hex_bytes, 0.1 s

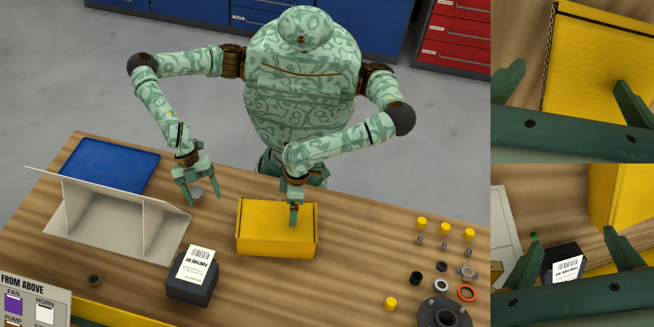R -104 1220 955, 34 86 -38, 94 -34 6, 75. L 159 1270 960, 0 100 -8, -7 -8 -99, 110. Base. Camera 1359, 1 75 67, 100 -1 0

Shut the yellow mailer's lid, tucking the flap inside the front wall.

7FD8017FB800800800513800800800800800800000800800800
